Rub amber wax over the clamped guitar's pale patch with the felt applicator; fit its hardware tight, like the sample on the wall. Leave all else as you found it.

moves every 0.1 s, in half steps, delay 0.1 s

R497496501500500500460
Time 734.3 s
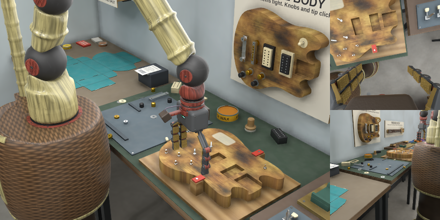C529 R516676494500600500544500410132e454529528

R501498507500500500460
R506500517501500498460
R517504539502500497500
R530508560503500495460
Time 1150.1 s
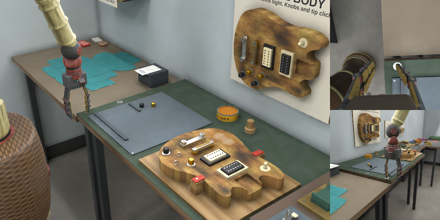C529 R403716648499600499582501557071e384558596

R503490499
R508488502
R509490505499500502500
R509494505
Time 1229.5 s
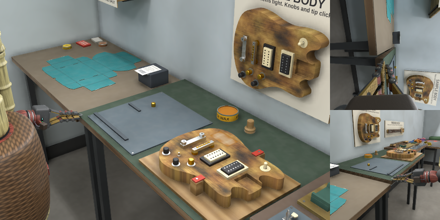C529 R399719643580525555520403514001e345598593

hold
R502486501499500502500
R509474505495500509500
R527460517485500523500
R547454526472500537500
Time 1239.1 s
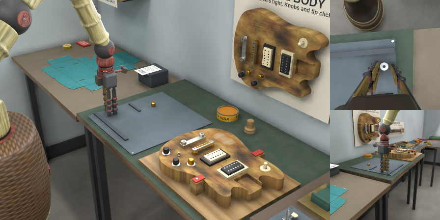C529 R437715647499600503446497584036e407556599

R497506501
R495506504
R489506512502500501500
R485506519
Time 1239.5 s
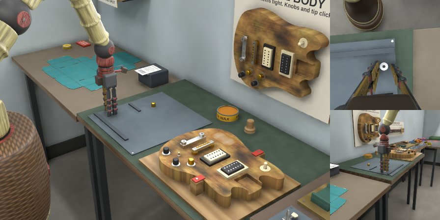C529 R437715647499600502446497584037e407556600

R481506522
R481506522
R481506522
R480506519
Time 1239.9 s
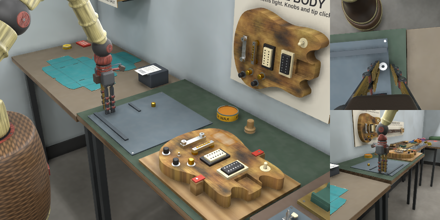C529 R434715653499600502446498584037e405557602

R484506516
R486506513
R487504511
R489506508
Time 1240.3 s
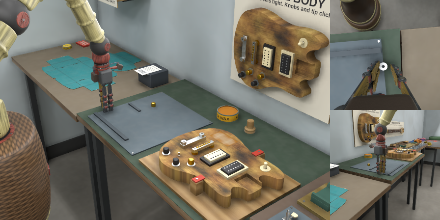C529 R431715656499600502446498584037e403558604

R492506502
R495504502
R496502500
R497500498
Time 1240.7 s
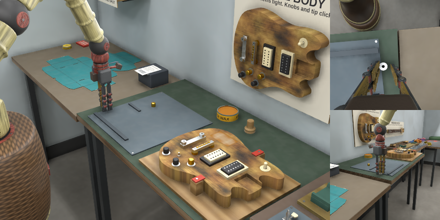C529 R430715658499600503446497584036e402559605

R497494496
R498488495502498501500
R501482489
R504478489502496501500
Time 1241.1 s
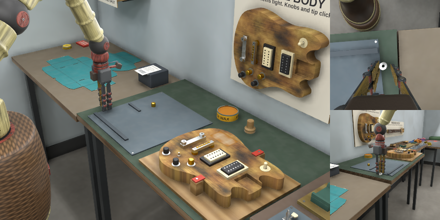C529 R430714658498600503445497584036e402558604

R504482489500496500500
R502488492500496500500
R500492496
hold
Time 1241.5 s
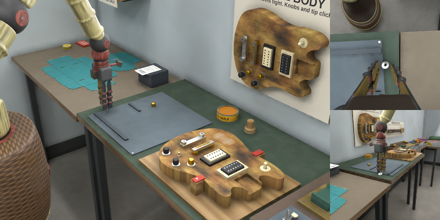C529 R431711656498600503443496582036e402555602

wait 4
R498498499
R497502501
R496506503
R495508504
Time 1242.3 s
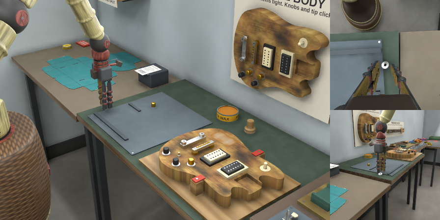C529 R431711657498600503443496582036e402555602

R496510503
R497510501
R499508497
R499504497
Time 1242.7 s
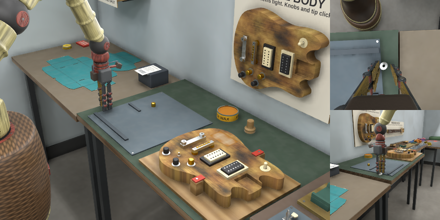C529 R430714658498600503443496582036e402558604

hold
R498500499
R496500503
R495500504
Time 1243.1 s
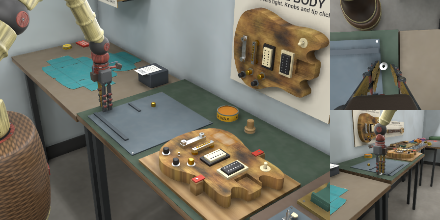C529 R430715658498600503443496582036e402558604

R494500503
hold
hold
hold
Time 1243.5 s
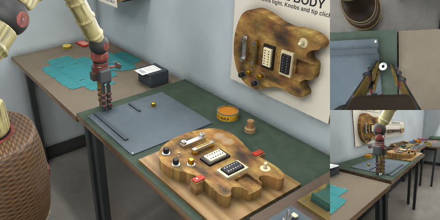C529 R430715659499600503443497582036e402558605

R498498499
R498494499
R498488499
R499482497502502501504
R500478496499512502500
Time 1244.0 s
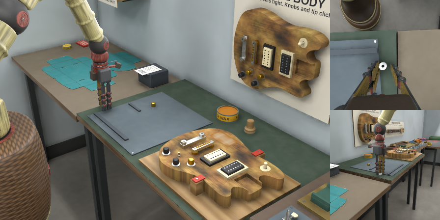C529 R429714659498600503443497582036e402558604

R500478496499526502500
R498484499499548502500
R498490499497568501500
R497494501496582500500
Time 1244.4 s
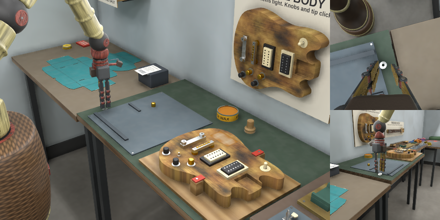C529 R429711659498600503468497595040e401556603

R497496501496592500500
R497496501498596499500
R497496501498596499500
R498496499498594499500
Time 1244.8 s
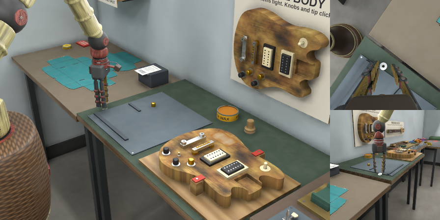C529 R429710660499600501526499597040e400556604

R498500499498588499500
R498502499498572499500
R498504499498556499500
R498504499500534500500
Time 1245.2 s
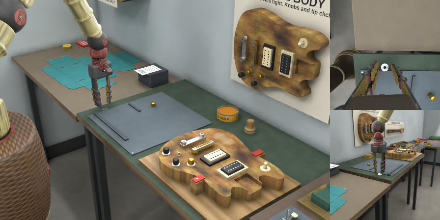C529 R429711660500600500581500558040e400557604

R499502497500516500500
R499500497
hold
hold
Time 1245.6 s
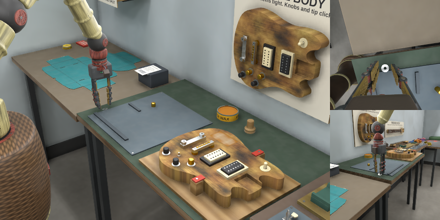C529 R429712660500600500588500548040e400558605

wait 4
R499498497
R500500496
R500504496
R500508496
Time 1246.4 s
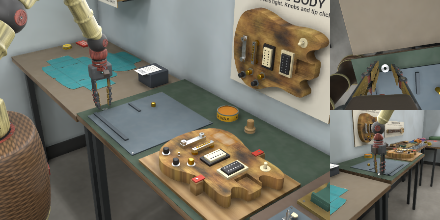C529 R429713660500600500588500548040e400558605

R499512497
R499514497
R499510497
R499504497
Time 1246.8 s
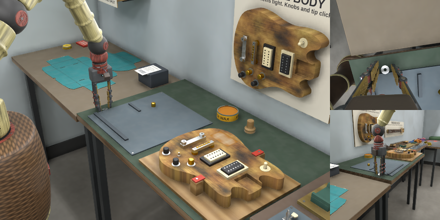C529 R429716660500600500588500548040e401560606

hold
hold
R499500497500500500490
R499500497500500500490
R499500497500500500490
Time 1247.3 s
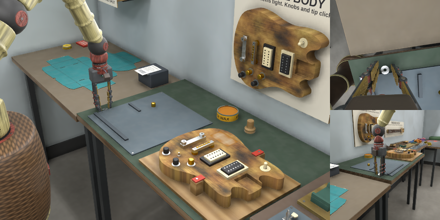C529 R429716660500600500588500548040e401561607

hold
hold
R497500496500500500466
hold
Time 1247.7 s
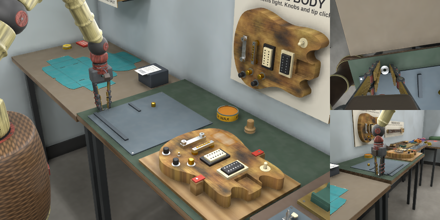C529 R429716660500600500588500548030e401561607

hold
hold
hold
hold
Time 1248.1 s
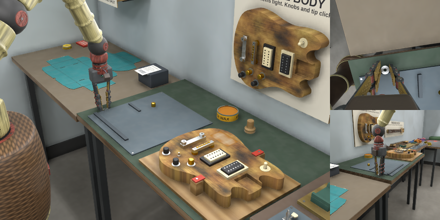C529 R429716660500600500588500548027e401561607

hold
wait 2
R499496497
R499492497
R499484497
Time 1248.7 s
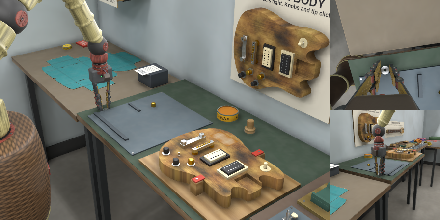C529 R429716660500600500588500548026e401561607

R500474496500502500500
R507470483500512500500
R519468467500524500500
R536470444500540500500
